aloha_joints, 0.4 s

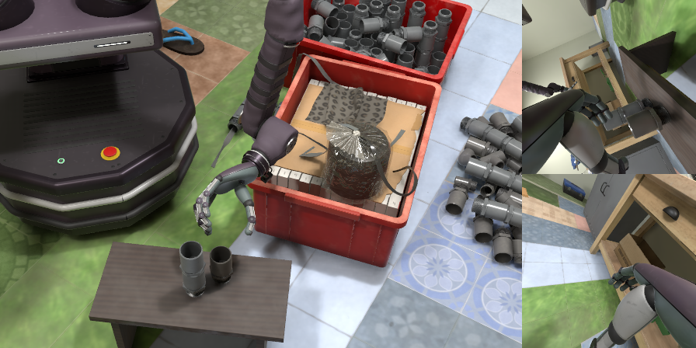R joints 6 38 -12 90 -3 12 -17, 686 -397 561, 0 0 -100, 100 0 0, 114, tips 15 -24 137, 21 109 141, 4 109 141, -13 110 136, -28 111 118. L joints 50 73 0 101 -99 -66 -85, 564 292 324, 94 -22 -26, 21 98 -6, 70, tips 15 0 140, 21 -85 141, 4 -84 140, -12 -85 136, -28 -88 121. Torso joints 199. Camera 1445 136 1496, -65 17 -74, 23 97 2
[0.867, 1.268, -0.007, 1.763, -1.728, -1.154, -1.488, 0.61, 0.015, 0.000, 0.140, 0.021, -0.085, 0.141, 0.004, -0.084, 0.140, -0.012, -0.085, 0.136, -0.028, -0.088, 0.121, 0.111, 0.660, -0.201, 1.563, -0.047, 0.216, -0.302, 1.00, 0.015, -0.024, 0.137, 0.021, 0.109, 0.141, 0.004, 0.109, 0.141, -0.013, 0.110, 0.136, -0.028, 0.111, 0.118, 0.199]

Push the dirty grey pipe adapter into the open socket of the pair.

[0.823, 1.429, -0.127, 1.407, -2.009, -1.334, -1.346, 0.62, 0.015, 0.001, 0.139, 0.021, -0.085, 0.141, 0.004, -0.084, 0.140, -0.012, -0.085, 0.136, -0.028, -0.087, 0.120, 0.111, 0.660, -0.201, 1.563, -0.047, 0.216, -0.302, 1.00, 0.015, -0.024, 0.137, 0.021, 0.109, 0.141, 0.004, 0.109, 0.141, -0.013, 0.110, 0.136, -0.028, 0.111, 0.118, 0.199]
